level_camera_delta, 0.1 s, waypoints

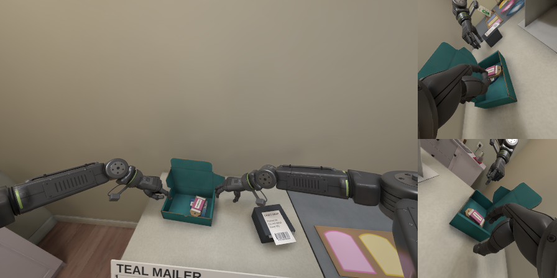R 73 523 345, -18 98 5, -95 -19 25, 58, tips 13 4 105, 20 74 106, 5 75 106, -8 34 55, -18 33 50. L -209 513 337, 5 100 1, -98 5 -19, 0, tips 27 -66 79, 24 -92 102, 5 -33 54, -8 -32 49, -18 -31 46. Base. Camera 1451, 0 56 83, 100 0 0

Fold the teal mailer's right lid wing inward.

R554498496501498506501t500500500i500500500m500500500l500500500 L536514502500518501500t501500501i500500500m500500500r500500500l500500500 B500500500
